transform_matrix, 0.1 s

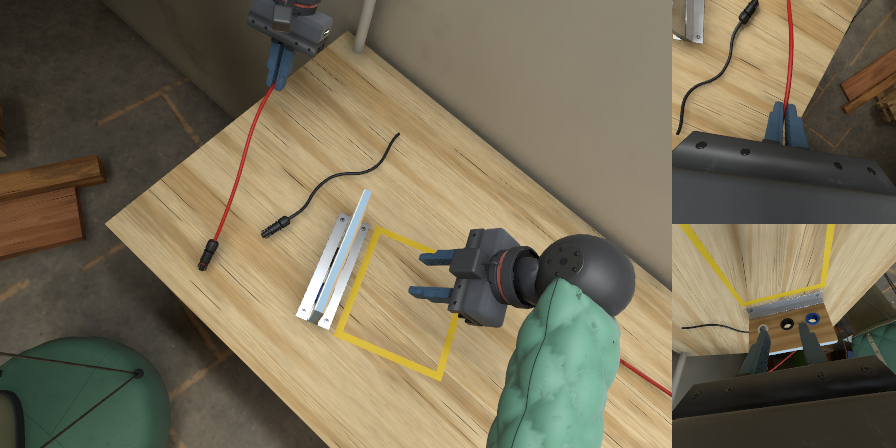R 831 79 150, -43 31 -85, -58 -82 0, 40. L 695 441 135, -27 -31 -91, -76 65 0, 5. Camera 605 -7 717, 20 30 -93, 96 -24 13
right matrix: 0.691 -0.579 -0.434 0.831 -0.492 -0.815 0.305 0.079 -0.530 0.003 -0.848 0.150; gripper: 0.040
left matrix: -0.596 -0.757 -0.267 0.695 -0.691 0.653 -0.311 0.441 0.410 -0.001 -0.912 0.135; gripper: 0.005

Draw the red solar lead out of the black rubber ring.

right matrix: 0.691 -0.579 -0.434 0.831 -0.492 -0.815 0.306 0.079 -0.530 0.002 -0.848 0.151
left matrix: -0.645 -0.728 -0.232 0.713 -0.682 0.686 -0.255 0.452 0.344 -0.006 -0.939 0.098; gripper: 0.000
